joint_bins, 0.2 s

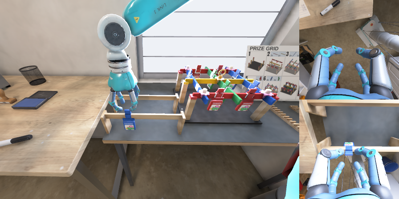R joints 82 37 -99 95 -93 62 62, 433 -128 897, -2 1 -100, -98 -22 1, 38, tips 0 -26 123, 27 0 123, 0 26 123, -26 0 123. L joints 84 78 -78 126 -81 82 -22, 366 283 1082, 0 0 -100, 6 -100 0, 48, tips 0 31 123, 31 0 123, 0 -31 123, -31 0 123. Torso joints 534. Base. Head -32 38. Camera 149 -46 1141, 67 -42 -62, -53 -85 0

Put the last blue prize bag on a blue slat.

124 126 127 125 125 124 127 58 128 131 128 126 128 128 128 126 128 131 128 128 128 128 128 128 128 128 128 97 128 128 128 128 128 128 128 128 128 128 128 128 128 128 128 128 128 128
